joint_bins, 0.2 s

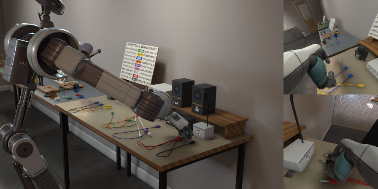R joints 67 49 -75 97 -155 98 -28, 712 -377 820, 37 -4 -93, -9 -100 1, 0, tips 23 42 133, 27 70 137, 9 55 80. L joints 125 78 -122 123 -129 95 -37, 573 512 1036, 25 0 -97, 0 -100 0, 20, tips 24 -30 134, 25 -87 135, 8 -54 93. Torso joints 523. Base. Camera -589 -1732 1571, 57 78 -26, 81 -59 0

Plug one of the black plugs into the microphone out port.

134 128 121 127 131 126 131 0 128 128 128 128 128 128 128 128 128 129 128 128 128 128 128 127 43 128 128 128 128 128 128 128 128 128 127 128 128 128
